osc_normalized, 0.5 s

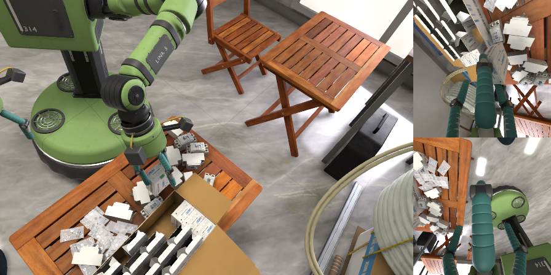R 523 16 750, 0 0 -100, 0 -100 0, 102. L 584 359 691, 29 30 -91, -63 -65 -42, 62. Camera 890 379 1302, -56 12 -82, 5 99 11

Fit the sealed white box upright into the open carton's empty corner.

[0.000, 0.000, 0.000, 0.000, 0.000, 0.000, -1.00, 0.172, 0.100, -0.088, 0.002, 0.001, 0.026, -0.02]
